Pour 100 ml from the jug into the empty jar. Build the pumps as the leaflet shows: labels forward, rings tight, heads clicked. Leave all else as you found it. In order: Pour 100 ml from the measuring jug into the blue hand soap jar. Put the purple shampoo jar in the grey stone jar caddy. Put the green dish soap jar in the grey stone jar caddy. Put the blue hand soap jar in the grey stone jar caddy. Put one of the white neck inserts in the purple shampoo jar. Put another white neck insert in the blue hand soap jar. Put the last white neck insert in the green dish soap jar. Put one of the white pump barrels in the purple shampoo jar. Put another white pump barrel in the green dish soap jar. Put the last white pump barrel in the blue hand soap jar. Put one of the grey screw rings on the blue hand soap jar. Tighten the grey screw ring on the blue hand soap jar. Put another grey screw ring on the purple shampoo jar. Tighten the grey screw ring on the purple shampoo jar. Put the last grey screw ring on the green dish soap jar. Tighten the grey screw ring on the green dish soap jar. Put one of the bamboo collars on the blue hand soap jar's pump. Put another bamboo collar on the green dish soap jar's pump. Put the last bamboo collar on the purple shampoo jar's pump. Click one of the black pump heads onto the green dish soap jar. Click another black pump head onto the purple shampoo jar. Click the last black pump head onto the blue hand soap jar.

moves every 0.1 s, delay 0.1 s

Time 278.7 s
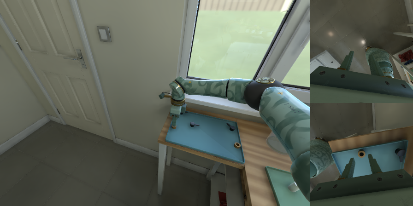C537 R528626378500600500529500596040e577550330 L377584261499600502591500542046e370545190 E476537

hold
hold
hold
R500504500500502500500
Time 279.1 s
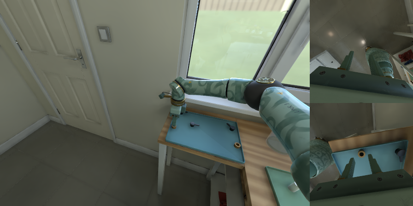C537 R528626378500600500529500596040e577550330 L377584261499600502591500542046e370545190 E476537

R500510501500503500500
R500518500500503500500
R500522500
R501519500
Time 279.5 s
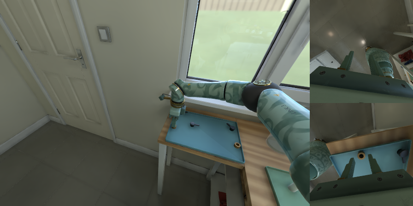C537 R528631378500600500532500595040e576553330 L377584261499600502591500542046e370545190 E476537

R500512500
R500505499
R500501499501501500500
hold
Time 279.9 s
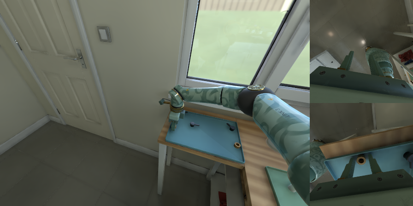C537 R528637378500600500532500595040e575556330 L377583261499600502591500542046e370545190 E476537

hold
hold
hold
R501499500500500500460
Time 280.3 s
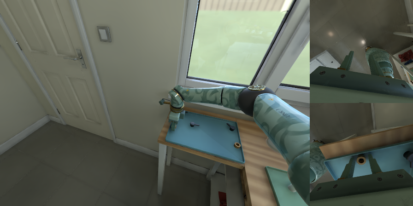C537 R528637378500600501533499594040e575556330 L377584261499600502591500542046e370545190 E476537

hold
R500500500
hold
hold
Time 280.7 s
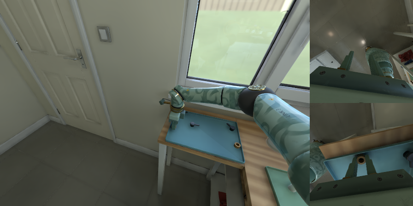C537 R528637378500600501533499594023e575556330 L377583261499600502591500542046e370545190 E476537

hold
hold
hold
hold
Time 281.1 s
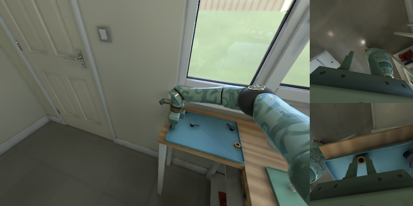C537 R528637378500600501533499594023e575556330 L377584261499600502591500542046e370545190 E476537

hold
hold
R500495500
R500488500
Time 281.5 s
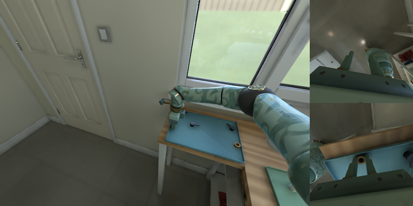C537 R528637378500600501533499594023e575556330 L377584261499600502591500542046e370545190 E476537

R501476500
R502466500
R503456501
R505450502
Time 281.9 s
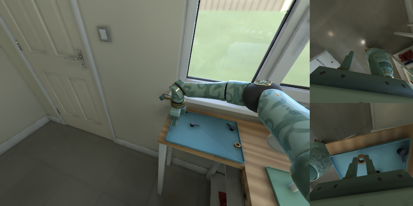C537 R528628379500600501533499594023e577551330 L377583261499600502591500542046e370545190 E476537

R509450504499500500500
R513454507
R519462511
R525469514
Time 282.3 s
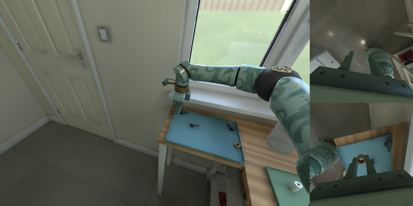C537 R532607380500600501533500594023e581541329 L377584261499600502591500542046e370545190 E476537

R526474514
R524477513
R518482510
R511489506
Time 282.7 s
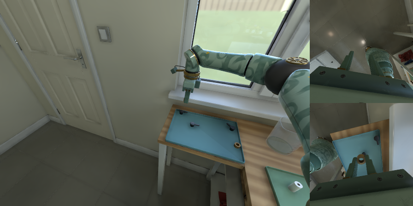C537 R542595386500600500533500594023e584535328 L377583261499600502591500542046e370545190 E476537

R505495503
hold
hold
hold
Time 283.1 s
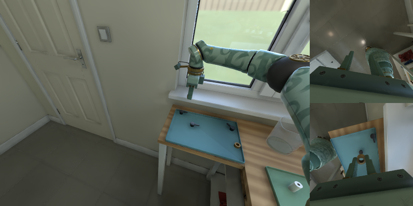C537 R545593388500600500533500594023e584534328 L377584261499600502591500542046e370545190 E476537

hold
hold
hold
B497497494
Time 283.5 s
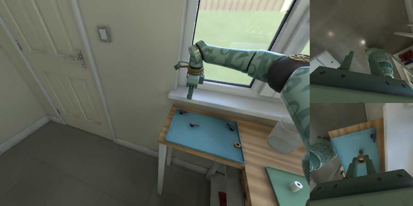C537 R545593388500600500533500594023e584534328 L377583261499600502591500542046e370545190 E476537

B491492484
B484487473
B479482464
B474478455
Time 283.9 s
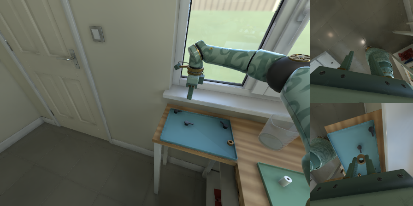C537 R545593388500600500533500594023e585534328 L377584261500600502591500542046e371545189 E476537

B469474447
B464471439
B460468433
B458467430
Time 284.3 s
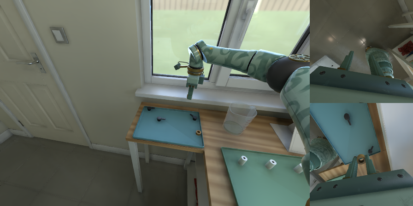C537 R545593388500600500533500594023e585534328 L377584260500600501591500542046e371545189 E476537

B456466427
B456465426
B456465425
B457466427
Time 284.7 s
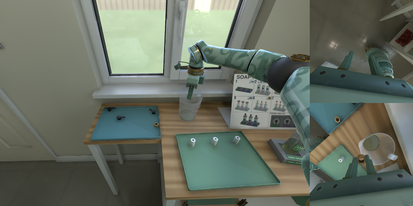C537 R545593388500600500533500594023e584534328 L377584261499600501591500542046e370545190 E476537

B459468431
B462469435
B466472443
B470475449
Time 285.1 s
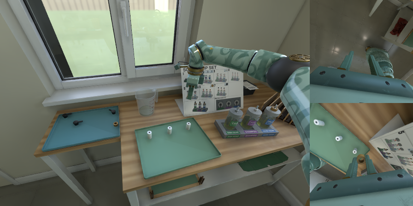C537 R545593388500600500533500594023e584534328 L377583261499600501591500542046e370545190 E476537

B476480458
B481484467
B487489477
B493494488
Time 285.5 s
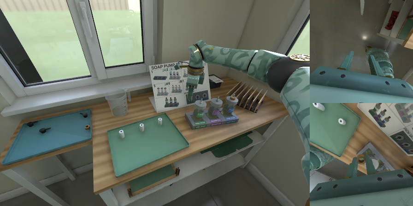C537 R545593388500600500533500594023e586534327 L377583261499600502591500542046e371545191 E476537

hold
hold
hold
hold
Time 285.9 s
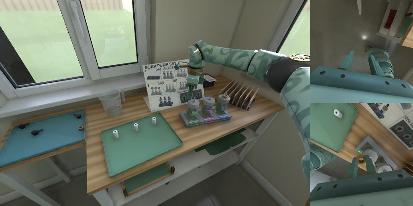C537 R545593388500600500533500594023e584534328 L377584261499600502591500542046e371545190 E476537

hold
hold
hold
hold
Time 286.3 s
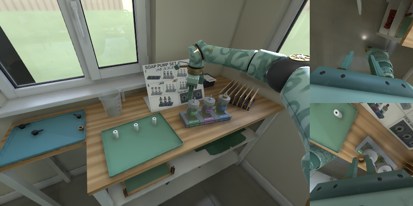C537 R545593388500600500533500594023e584534328 L377583261499600502591500542046e370545190 E476537

hold
hold
hold
hold
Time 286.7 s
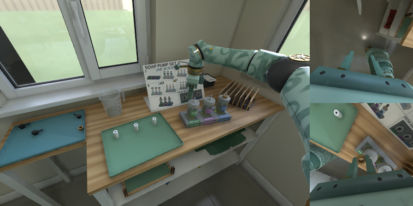C537 R545593388500600500533500594023e584534328 L377583261499600502591500542046e370545190 E476537

hold
hold
R504500501
R509500504
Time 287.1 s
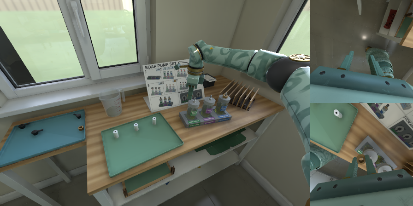C537 R545593388500600500533500594023e584534328 L377583261499600502591500542046e370545190 E476537

R515500507
R519500509
R517501508
R512500506
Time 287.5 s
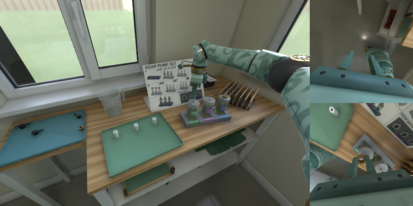C537 R551593391500600500533500594023e585534328 L377583261499600502591500542046e370545190 E476537

R506500503
R502500500501501500500
R500500499
R500499499500500500500
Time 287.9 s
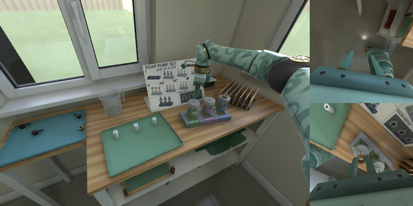C537 R554593393500600501534499594023e585535328 L377584261499600502591500542046e370545190 E476537

R500499500
hold
hold
hold
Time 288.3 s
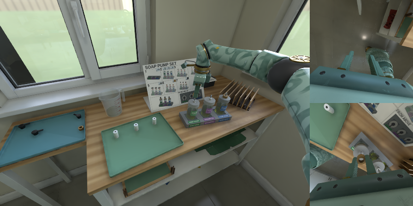C537 R554593393500600501534499594023e585535328 L377584261499600502591500542046e370545190 E476537

hold
hold
hold
hold
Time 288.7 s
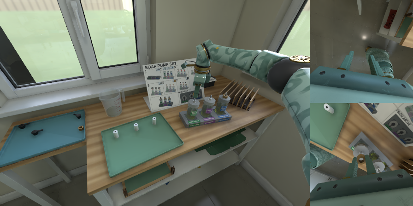C537 R554593393500600501534499594023e585535328 L377584261499600502591500542046e370545190 E476537

hold
hold
hold
hold
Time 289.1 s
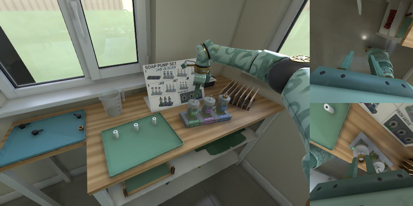C537 R554593393500600501534499594023e585535328 L377583261499600502591500542046e370545190 E476537

hold
hold
R501505499
R501511499
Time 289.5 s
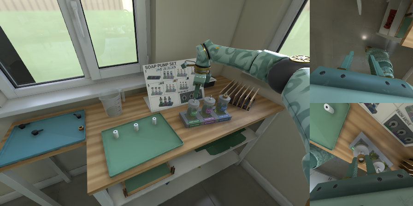C537 R554593393500600501534499594023e585535328 L377583261499600502591500542046e370545190 E476537

R501514499
R501513500
R500510500
R500508500
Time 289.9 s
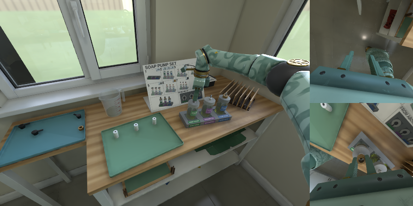C537 R554598392500600500534500594023e585537328 L377583261499600502591500542046e370545190 E476537

R500508499
R500508499
hold
R500501500
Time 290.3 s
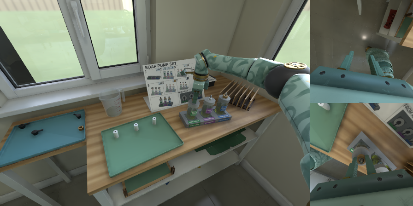C537 R554602392500600501534499594023e585539328 L377583261499600502591500542046e370545190 E476537

hold
hold
hold
hold
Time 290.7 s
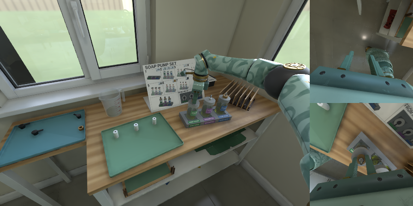C537 R554603393500600501534499594023e585539328 L377583261499600502591500542046e370545190 E476537

hold
R501499499500500500517
hold
hold
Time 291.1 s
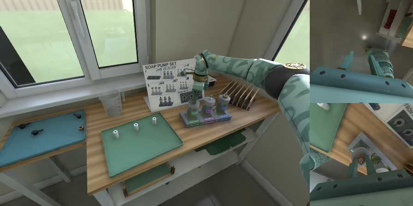C537 R554603392500600501534499594029e585539328 L377584261499600502591500542046e370545190 E476537

hold
hold
hold
hold
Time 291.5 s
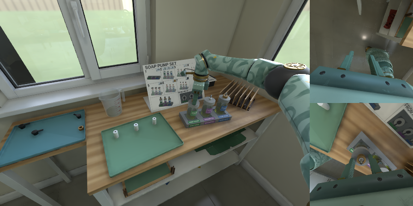C537 R554603392500600501534499594040e586539328 L377584261499600502591500542046e370545190 E476537

hold
hold
hold
hold
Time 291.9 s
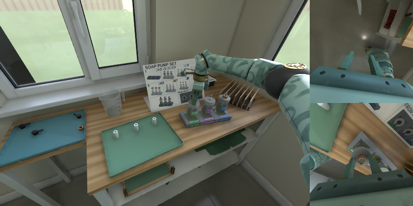C537 R554603392500600501534499594040e586539328 L377583261499600502591500542046e370545190 E476537

hold
hold
hold
hold
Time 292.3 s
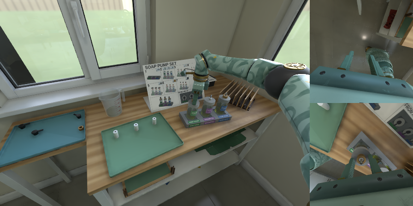C537 R554603392500600501534499594040e586539328 L377583261499600502591500542046e370545190 E476537

hold
hold
hold
R500494500
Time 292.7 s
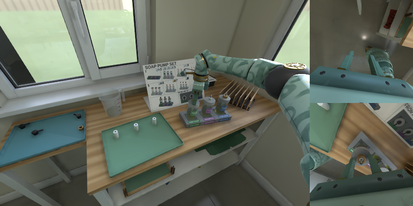C537 R554603392500600501534499594040e586539328 L377583261499600502591500542046e370545190 E476537

R499488500
R496480499500499500500
R493476496500497500500
R486480494500497500500
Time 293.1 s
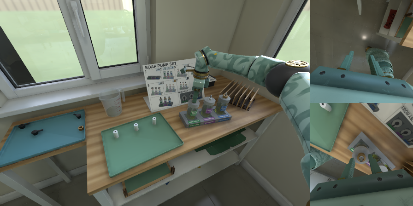C537 R553598392500600501533500594040e585537328 L377583261499600502591500542046e370545190 E476537

R480488491500497500500
R477498491500497500500
R479504491500497500500
R486508494499498500500
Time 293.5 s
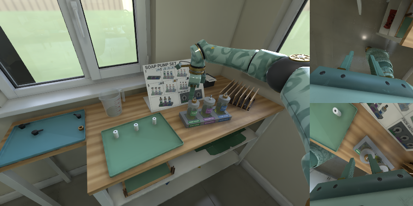C537 R546593389500600501529499596040e584534328 L377584261499600502591500542046e370545190 E476537

R494510497
hold
hold
hold
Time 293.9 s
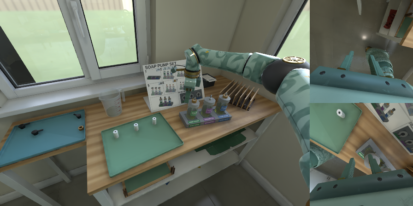C537 R542596388500600500527500596040e583536329 L377584261499600502591500542046e370545190 E476537

R500500499
hold
hold
hold
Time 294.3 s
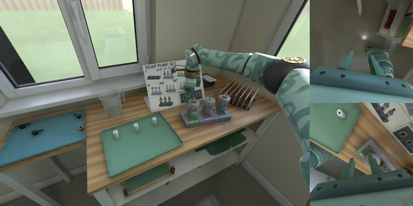C537 R542596388500600500527500596040e583536329 L377584261499600502591500542046e370545190 E476537

B501502503
B504506510
B508511521
R498499500 B512516531
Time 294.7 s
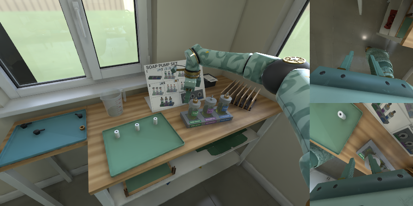C537 R542596388500600500527500596040e582536329 L377583261499600502591500543046e370545190 E476537

B516522540
B519526548
B520529554
B522532559
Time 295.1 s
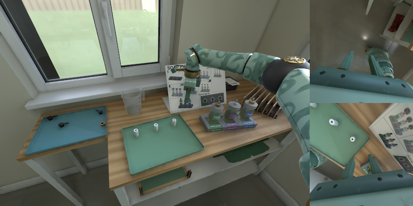C537 R542596388500600500527500596040e582536329 L377583260499600502591500542046e370545190 E476537

B523534561
B523534561
B523533561
B521531557
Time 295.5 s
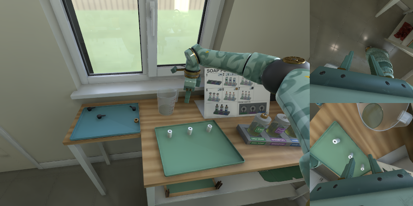C537 R542596388500600500527500596040e583536328 L377583260499600502591500542046e370545189 E476537

B520529553
B517525545
B515521538
B511515529
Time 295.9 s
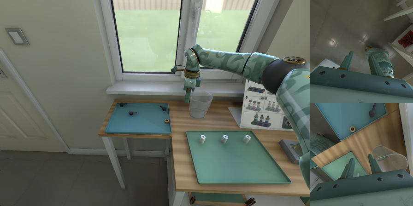C537 R542596388500600500527500596040e583535329 L377584261500600502591500542046e371545190 E476537

B507510519
B503504508
hold
hold
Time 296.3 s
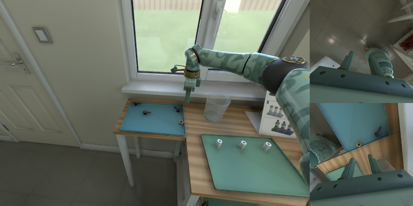C537 R542596388500600500527500596040e583535329 L377584261500600502591500542046e371545190 E476537

hold
hold
hold
hold
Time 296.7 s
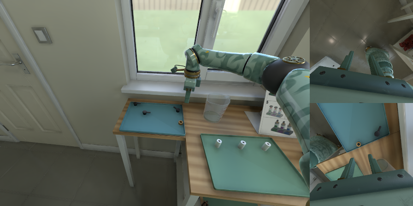C537 R542596388500600500527500596040e583536329 L377584261499600502591500542046e370545190 E476537

hold
hold
hold
hold
